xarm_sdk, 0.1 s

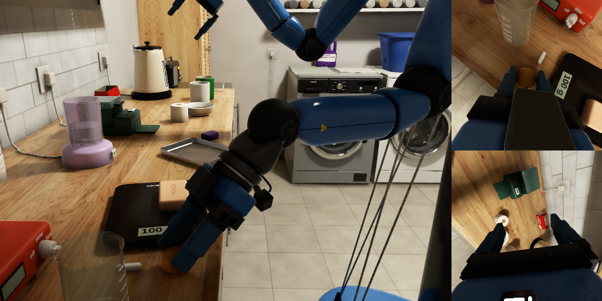R 667 -236 320, 67 -2 -74, 74 -9 67, 94. L 591 513 34, 61 36 -71, 50 -87 0, 45. Camera 504 965 338, 4 -94 -33, -100 -4 -1
right.set_servo_cartesian([667.5, -235.5, 319.6, 137.9, -2.4, 85.2])
right.set_gripper_position(850)
left.set_servo_cartesian([590.7, 513.0, 33.9, -179.7, -44.9, 29.9])
left.set_gripper_position(408)

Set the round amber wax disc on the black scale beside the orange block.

right.set_servo_cartesian([667.4, -235.6, 319.6, 137.9, -2.4, 85.2])
left.set_servo_cartesian([590.9, 513.0, 53.5, -179.8, -45.0, 29.9])
left.set_gripper_position(319)
